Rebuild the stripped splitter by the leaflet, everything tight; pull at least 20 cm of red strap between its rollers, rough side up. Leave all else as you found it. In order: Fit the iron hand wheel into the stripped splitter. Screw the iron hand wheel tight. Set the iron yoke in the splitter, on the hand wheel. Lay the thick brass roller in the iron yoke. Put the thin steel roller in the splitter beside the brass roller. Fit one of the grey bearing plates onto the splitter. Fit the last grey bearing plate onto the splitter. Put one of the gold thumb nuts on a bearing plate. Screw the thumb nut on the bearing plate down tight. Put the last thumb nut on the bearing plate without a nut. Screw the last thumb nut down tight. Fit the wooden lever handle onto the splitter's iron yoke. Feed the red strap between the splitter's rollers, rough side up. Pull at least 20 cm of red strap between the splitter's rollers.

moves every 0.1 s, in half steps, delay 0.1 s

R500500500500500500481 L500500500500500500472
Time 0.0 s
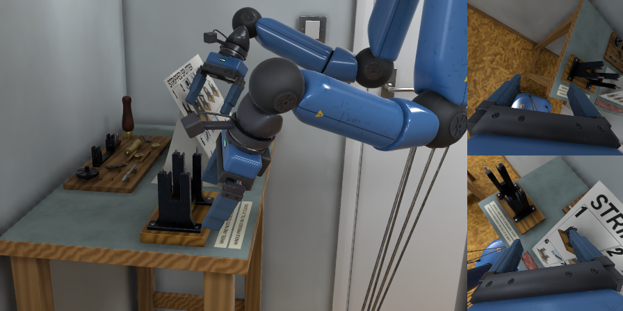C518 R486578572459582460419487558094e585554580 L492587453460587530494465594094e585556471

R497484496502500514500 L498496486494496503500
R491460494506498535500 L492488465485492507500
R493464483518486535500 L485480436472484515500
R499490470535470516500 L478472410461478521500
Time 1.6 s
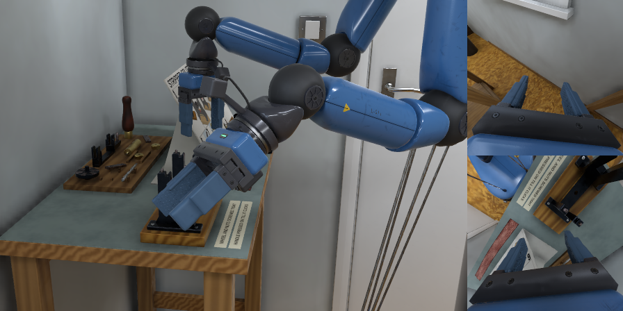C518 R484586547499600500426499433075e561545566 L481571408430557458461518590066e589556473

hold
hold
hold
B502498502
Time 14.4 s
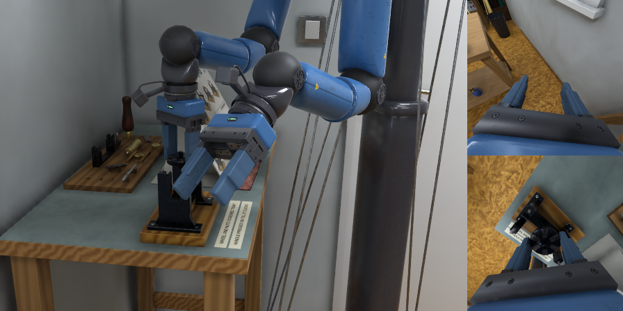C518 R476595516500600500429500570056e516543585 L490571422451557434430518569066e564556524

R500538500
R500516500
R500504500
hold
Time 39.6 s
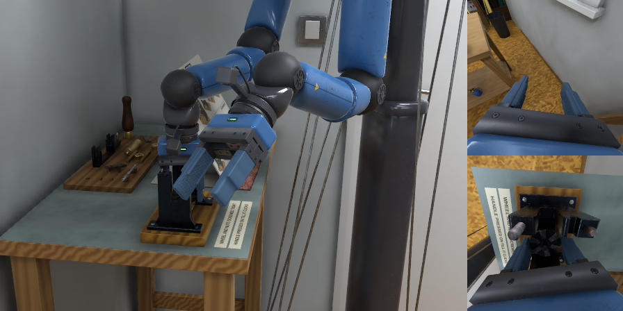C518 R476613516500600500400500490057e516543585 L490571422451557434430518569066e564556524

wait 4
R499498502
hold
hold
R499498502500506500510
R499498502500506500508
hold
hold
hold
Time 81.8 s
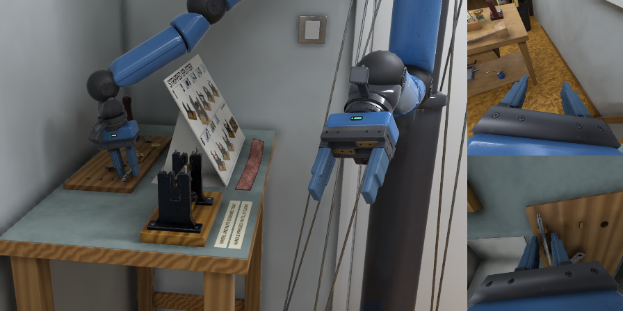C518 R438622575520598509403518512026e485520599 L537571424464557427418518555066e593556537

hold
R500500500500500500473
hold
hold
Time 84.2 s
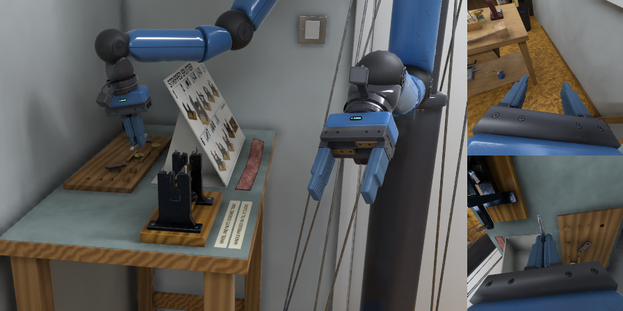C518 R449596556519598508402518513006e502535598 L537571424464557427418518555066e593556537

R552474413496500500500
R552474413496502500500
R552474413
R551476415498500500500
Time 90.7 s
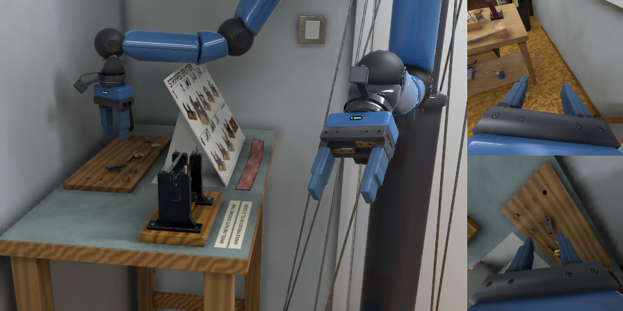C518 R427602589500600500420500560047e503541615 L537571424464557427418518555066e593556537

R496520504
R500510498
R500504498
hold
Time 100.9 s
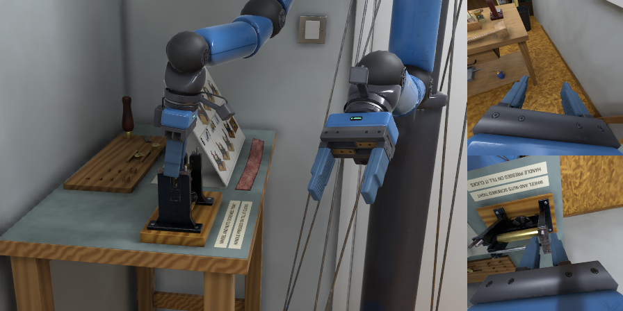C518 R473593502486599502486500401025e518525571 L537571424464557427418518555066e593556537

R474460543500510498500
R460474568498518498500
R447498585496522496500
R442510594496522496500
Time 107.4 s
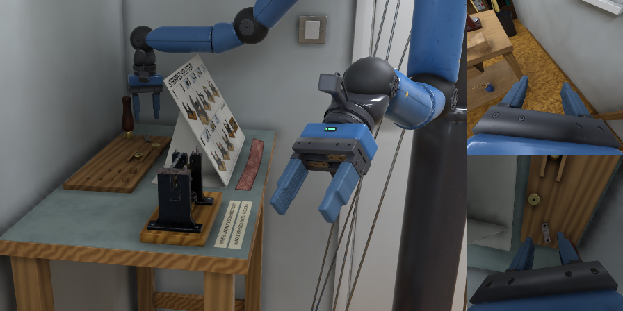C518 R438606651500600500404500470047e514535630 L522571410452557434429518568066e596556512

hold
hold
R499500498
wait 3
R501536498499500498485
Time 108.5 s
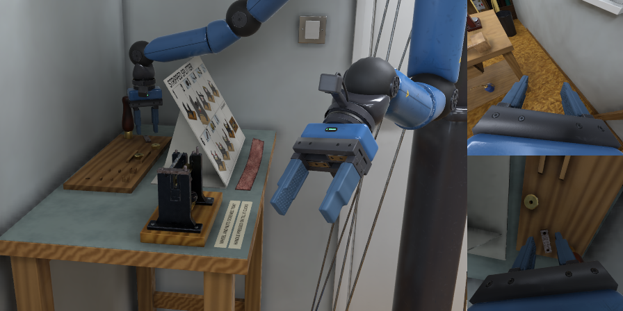C518 R438618650502600499404502470033e508529631 L522571410452557434429518568066e596556512

R502514499
hold
hold
R502500499500500500468
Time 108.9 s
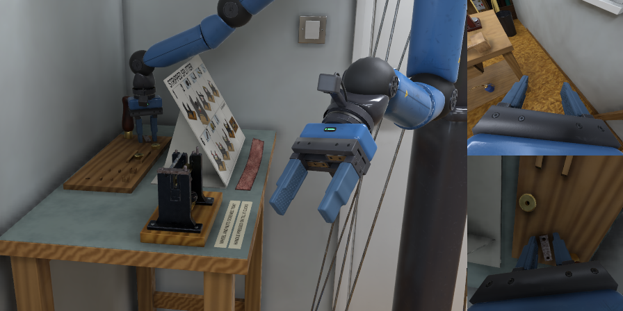C518 R438623650502600499404502471032e503524632 L522571410452557434429518568066e596556512

R500500500
hold
hold
hold
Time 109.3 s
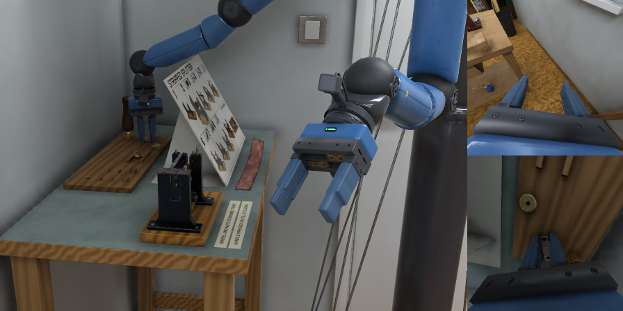C518 R438623650502600499404502471016e503524632 L522571410452557434429518568066e596556512

hold
hold
hold
R500478500
R499456498
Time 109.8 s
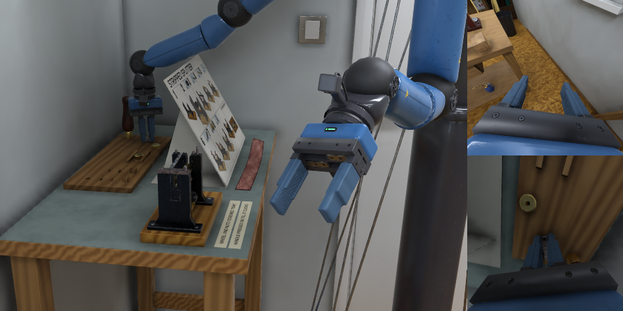C518 R438623650503600499404502470015e503524632 L522571410452557434429518568066e596556512

R501444487
R498436469500496500500
R496446439500490500500
R493466411498486499500
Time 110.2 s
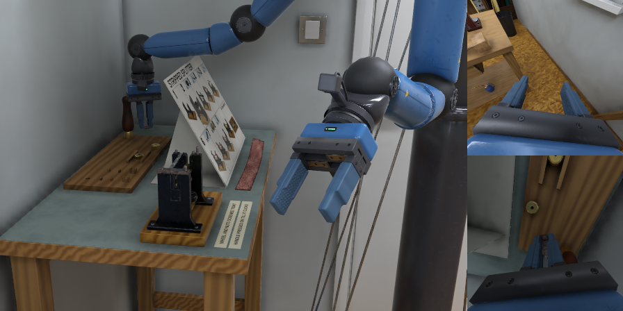C518 R437610646502600500405502468015e511533628 L522571410452557434429518568066e596556512

R490478397498484499500
R489478395500484500500
R490478397500484500500
R492478397498484501500
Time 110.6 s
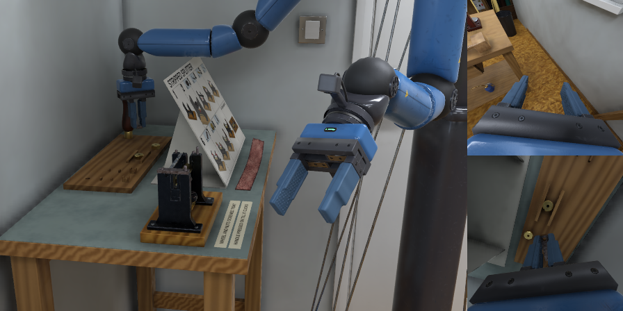C518 R435605623502600500410502457015e513536619 L522571410452557434429518568066e596556512

R492478397498484501500
R492478397500484500500
R491478395500484500500
R489478395498486501500
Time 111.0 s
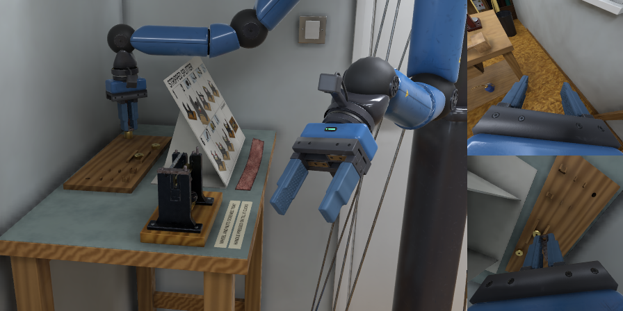C518 R433600600502600500416502446015e511535609 L522571410452557434429518568066e596556512

R492478397498484501500
R494478398498484501500
R504478404500482500500
R515478409500480500500
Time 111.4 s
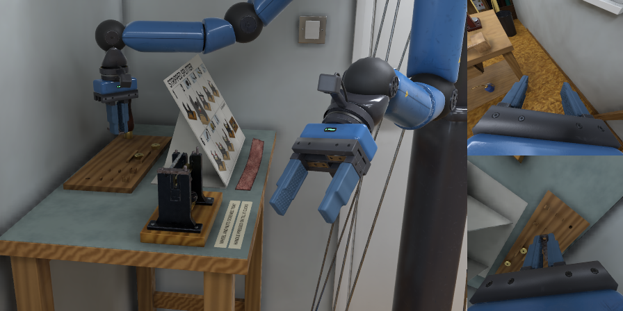C518 R432595577502600499423501436015e508530599 L522571410452557434429518568066e596556512

R532478417500476500500
R546476424500474500500
R565478431500472500500
R576478437500470500500
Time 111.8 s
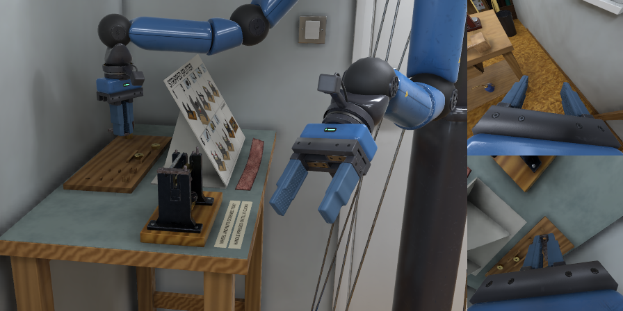C518 R440590559502600500436501423015e511531590 L522571410452557434429518568066e596556512

R584480441499468498500
R587478444499466498500
R587478444500466500500
R587480444500468500500
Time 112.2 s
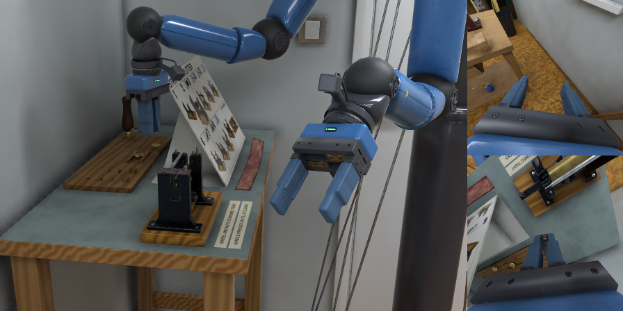C518 R458585546502600501458501409015e523539587 L522571410452557434429518568066e596556512

R587480444501468498500
R583482445501468498500
R565498456499474498500
R544514470500482500500
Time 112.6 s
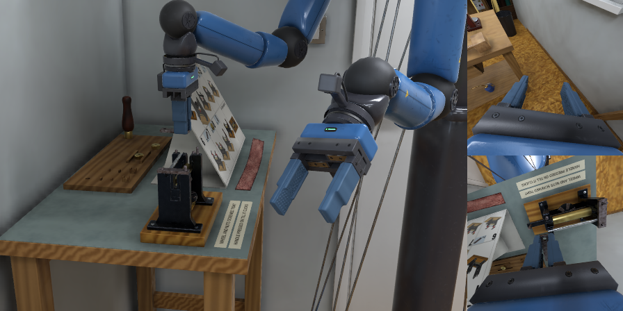C518 R477582533502600502481502402015e533543583 L522571410452557434429518568066e596556512

R523520486500492500500
R507520496
R500514500
hold
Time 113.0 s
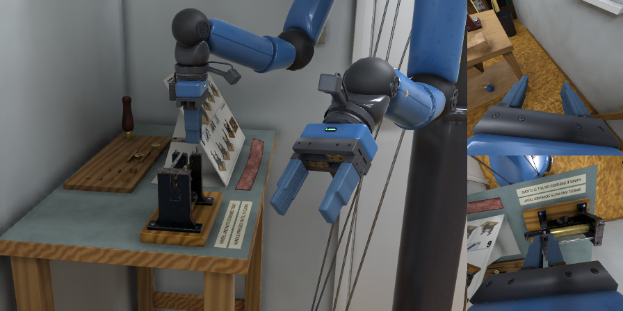C518 R481586531502600502486502401015e537544583 L522571410452557434429518568066e596556512

hold
hold
hold
hold
hold
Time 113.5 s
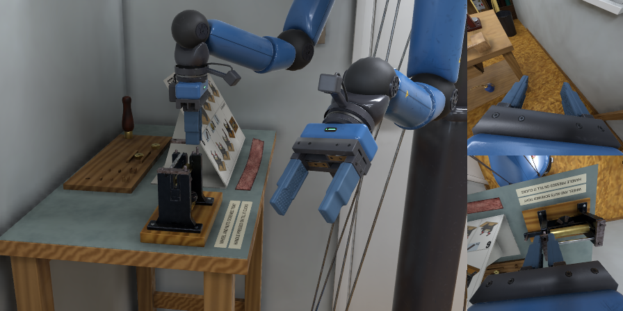C518 R481586531502600502486502401015e537544583 L522571410452557434429518568066e596556512

R501506502
R501512502498498501500
R500514500496498501500
R500512500
R501508502498500501500
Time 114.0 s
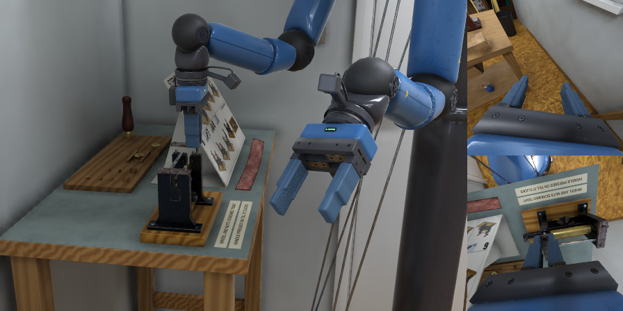C518 R481588531501600501487501401015e538545584 L522571410452557434429518568066e596556512

hold
hold
R502504501
R502500501
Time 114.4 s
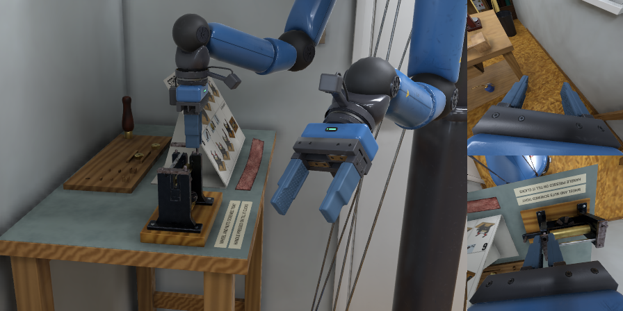C518 R481588531501600499487500401015e538545584 L523571410452557434429518568066e596556513

R502504501
R502508499
hold
hold
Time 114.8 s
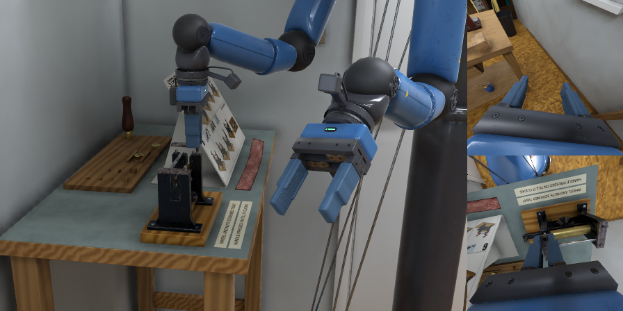C518 R481588531501600500487500401015e538545584 L522571410452557434429518568066e596556512

hold
R498504501
R498500501
R498504501
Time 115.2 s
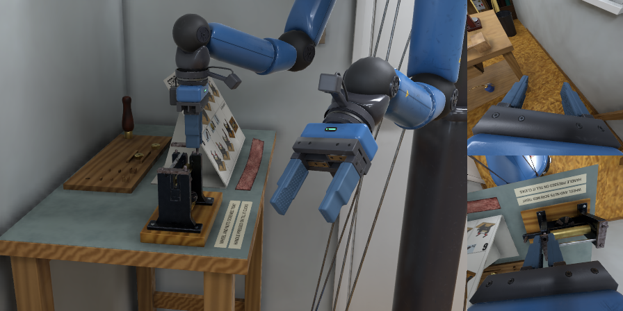C518 R481588531501600500487500401015e538545584 L522571410452557434429518568066e596556513

R498508501
hold
hold
hold
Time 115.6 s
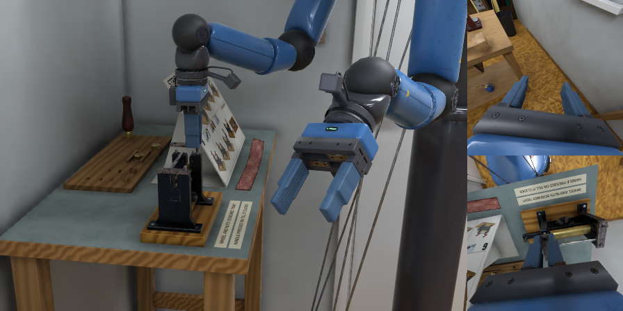C518 R481588531501600499487500401015e538545584 L523571410452557434429518568066e596556512

R502504499
R504500501
R504504501
R502506499
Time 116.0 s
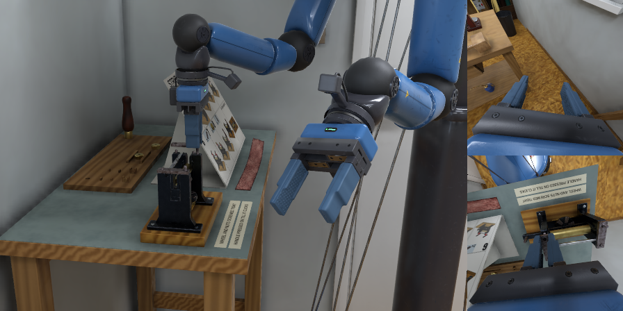C518 R481588531501600500487500401015e538545584 L522571410452557434429518568066e596556512

R500504500
hold
hold
hold
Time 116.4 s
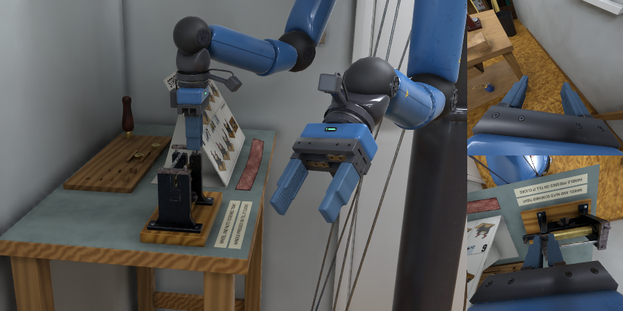C518 R482589531501600500487500401015e538545584 L522571410452557434429518568066e596556512

R500506500
R500512500
R500514500
R500512500
R498508501
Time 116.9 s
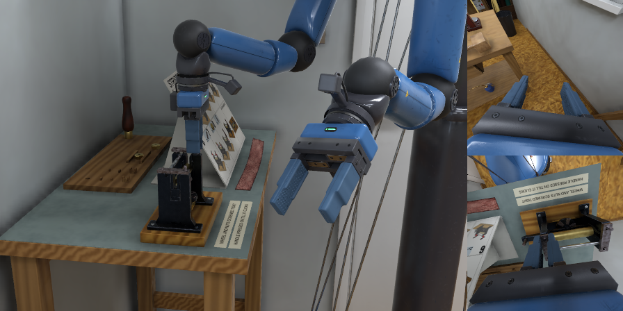C518 R481592531501600500487500401015e539546585 L522571410452557434429518568066e596556512

hold
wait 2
R500504500500500500511
hold
hold
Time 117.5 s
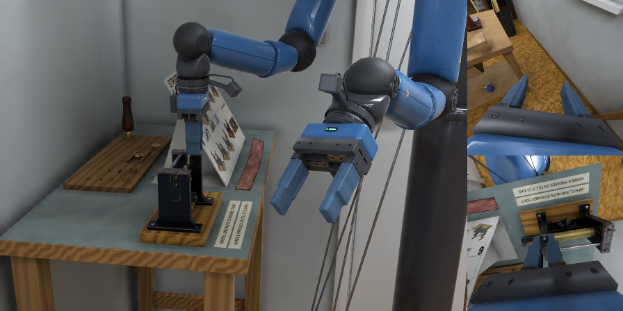C518 R481592531501600500487500401015e538546585 L523571410452557434429518568066e596556512

hold
hold
hold
R501498502
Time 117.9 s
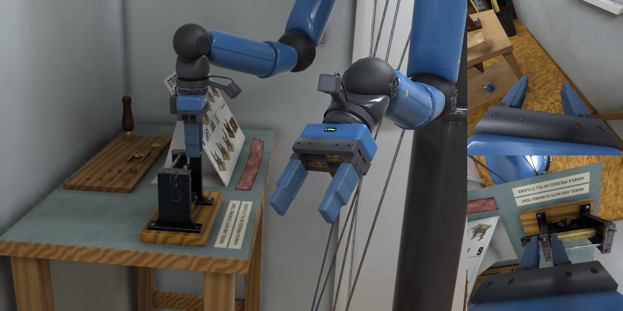C518 R481593531501600500487500401026e539546585 L522571410452557434429518568066e596556512

hold
hold
hold
R498456501
R491420504500500500521
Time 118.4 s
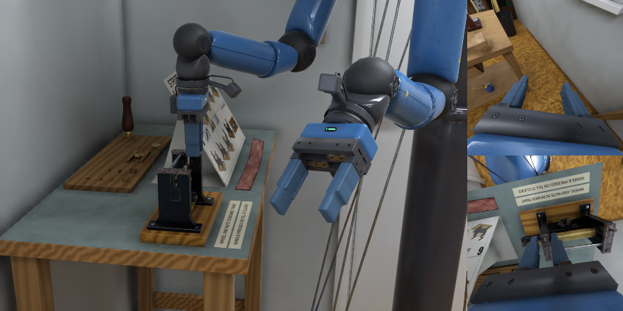C518 R481593531501600500487500401026e539546585 L522571410452557434429518568066e596556512

R464440522
R440480540
R423506553
R412520558
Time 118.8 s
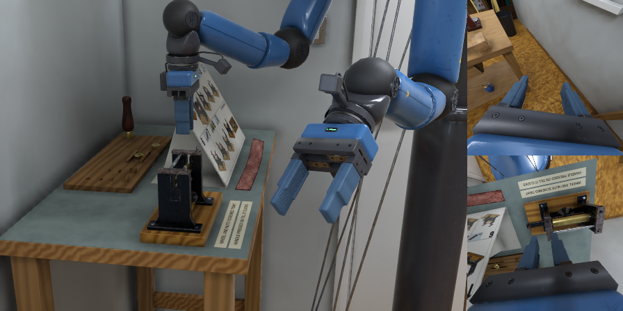C518 R474581536501600500487500401034e533543584 L523571410452557434429518568066e596556512

R410524559
R410524559
R412522558
R414522560
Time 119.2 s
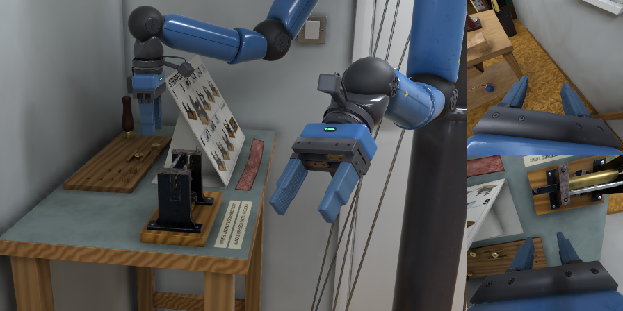C518 R454586549502600500487500401047e523538587 L522571410452557434429518568066e596556512

R422522564500500500500
R431522568
R447524574500498500500
R466524581499498498500
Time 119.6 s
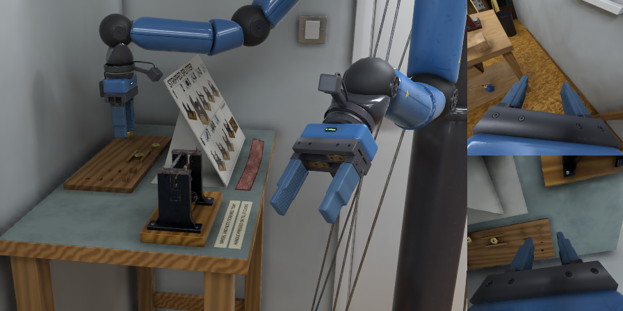C518 R437592563503600500487500401047e510530591 L522571410452557434429518568066e596556512

R483522591499500496500
R499522598501500496500
R510524601500500494500
R513524604498500494500
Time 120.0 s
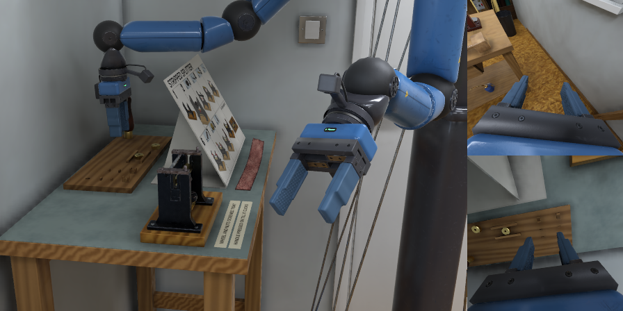C518 R432597582506600499488500401047e507529600 L522571410452557434429518568066e596556512

R513522604498500494500
R515526597500500494500
R512532576501500496500
R507536550
